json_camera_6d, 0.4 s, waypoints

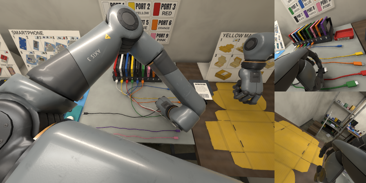R 465 22 472, 9 53 84, -11 85 -52, 13, tips 17 26 108, 26 67 109, 6 44 75, -13 40 67. L 156 90 585, 17 40 90, 53 73 -42, 3, tips 17 -32 108, 25 -58 110, 6 -45 63, -13 -42 57. Base. Head 18 58. Camera 576, 0 -54 -84
{"right": {"position": [0.465, 0.022, 0.472], "rotation": [0.990, 0.045, -0.134, -0.109, 0.845, -0.523], "gripper": 0.013, "thumb": [0.017, 0.026, 0.108], "index": [0.026, 0.067, 0.109], "middle": [0.006, 0.044, 0.075], "ring": [-0.013, 0.040, 0.067]}, "left": {"position": [0.156, 0.090, 0.585], "rotation": [0.830, -0.551, 0.090, 0.532, 0.733, -0.423], "gripper": 0.003, "thumb": [0.017, -0.032, 0.108], "index": [0.025, -0.058, 0.110], "middle": [0.006, -0.045, 0.063], "ring": [-0.013, -0.042, 0.057]}, "base": [0.000, 0.000, 0.000], "head": [0.318, 1.005]}

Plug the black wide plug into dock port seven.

{"right": {"position": [0.465, 0.022, 0.472], "rotation": [0.990, 0.045, -0.134, -0.109, 0.845, -0.523], "gripper": 0.013, "thumb": [0.017, 0.026, 0.107], "index": [0.026, 0.067, 0.109], "middle": [0.006, 0.044, 0.075], "ring": [-0.013, 0.040, 0.067]}, "left": {"position": [0.129, 0.038, 0.604], "rotation": [0.486, -0.831, 0.271, 0.871, 0.436, -0.225], "gripper": 0.000, "thumb": [0.020, -0.051, 0.098], "index": [0.024, -0.040, 0.098], "middle": [0.006, -0.045, 0.063], "ring": [-0.013, -0.042, 0.057]}, "base": [0.000, 0.000, 0.000], "head": [0.319, 1.005]}
